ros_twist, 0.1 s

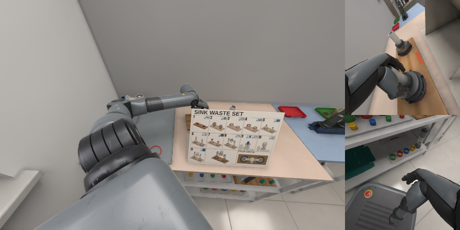R 190 -65 478, -37 37 -85, 90 -9 -43, 96, tips 17 -13 122, 29 106 123, 6 107 125, -18 107 121. L 571 397 905, 1 0 -100, -94 34 -1, 52, tips 17 -13 124, 27 -80 125, 6 -81 124, -13 -40 67. Base. Head 54 46. Camera 97 65 1465, 41 56 -72, 81 -59 0

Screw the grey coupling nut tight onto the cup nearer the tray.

right_twist: {linear: {x: 0.000, y: 0.000, z: 0.000}, angular: {x: 0.00, y: 0.00, z: 0.00}}
right_gripper: {position: 0.096}
right_thumb: {thumb_x: 0.000, thumb_y: 0.000, thumb_z: 0.000}
right_index: {index_x: 0.000, index_y: 0.000, index_z: 0.000}
right_middle: {middle_x: 0.000, middle_y: 0.000, middle_z: 0.000}
right_ring: {ring_x: 0.000, ring_y: 0.000, ring_z: 0.000}
left_twist: {linear: {x: 0.000, y: 0.000, z: 0.000}, angular: {x: 0.00, y: 0.00, z: 0.00}}
left_gripper: {position: 0.028}
left_thumb: {thumb_x: 0.000, thumb_y: 0.000, thumb_z: 0.000}
left_index: {index_x: -0.002, index_y: 0.024, index_z: 0.000}
left_middle: {middle_x: 0.000, middle_y: 0.025, middle_z: 0.000}
left_ring: {ring_x: 0.000, ring_y: 0.000, ring_z: 0.000}
cmd_vel: {linear: {x: 0.000, y: 0.000}, angular: {z: 0.00}}
head: {pan: 0.00, tilt: 0.00}
